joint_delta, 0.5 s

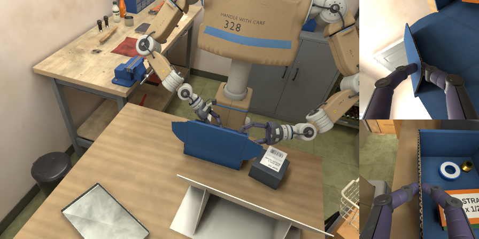R joints 33 31 -79 92 -29 -5 120, 280 -12 59, 5 78 -63, 100 -6 0, 0, tips 0 -6 145, 0 7 146. L joints 33 40 -73 81 0 33 17, 427 82 196, 36 -93 -6, 38 21 -90, 0, tips 0 6 145, 0 -9 146. Torso joints 731. Base. Camera 1150 59 887, -70 -22 -68, -33 94 4

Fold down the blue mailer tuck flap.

R501503501507498498503523t500481500i500517500 L513533527540426515636523t500517500i500484500 B500500500
